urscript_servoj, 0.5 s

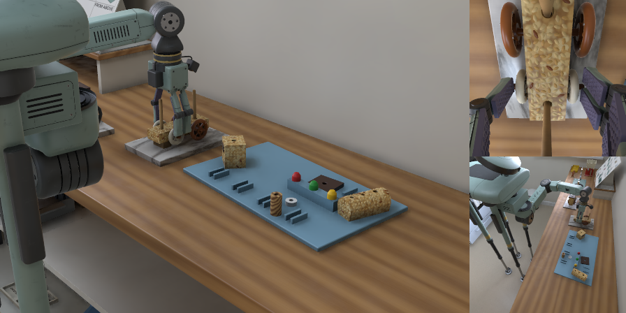R joints -89 101 79 105 76 98 -23, 614 274 65, 0 0 -100, 9 -100 0, 79. Torso joints 618. Base. Camera -169 -967 632, 56 72 -41, 79 -62 1
servoj([-1.5577, 1.7657, 1.3719, 1.8385, 1.3303, 1.7074, -0.4051])
rq_move(86)
set_torso([0.618])
set_base([0.000, 0.000, 0.0000])

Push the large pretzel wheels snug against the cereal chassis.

servoj([-1.4614, 1.7697, 1.4035, 1.7203, 1.3498, 1.7029, -0.3793])
rq_move(47)
set_base([0.000, 0.000, 0.0001])
